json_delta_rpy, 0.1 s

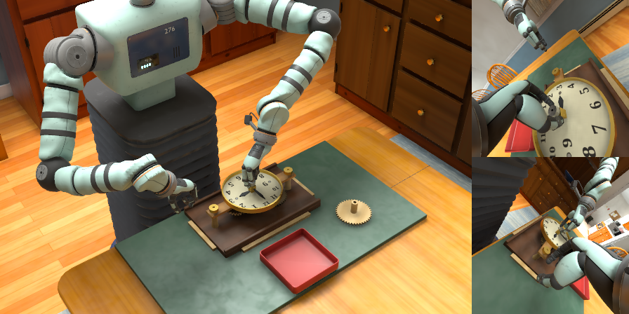R 413 -146 151, 0 0 -100, 0 100 0, 14, tips 13 21 104, 13 58 105, 5 36 62. L 413 69 124, 0 0 -100, -41 91 0, 13, tips 13 -22 104, 13 -58 104, 5 -37 53. Base. Camera 1453 -682 1264, -64 43 -63, 58 81 -3

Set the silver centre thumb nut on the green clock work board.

{"left": {"position": {"x": 1.0, "y": 0.5, "z": 0.1}, "rotation": {"roll": 0.1, "pitch": -0.2, "yaw": -4.9}, "middle": {"middle_x": 0.1, "middle_y": 0.0, "middle_z": 2.8}}}
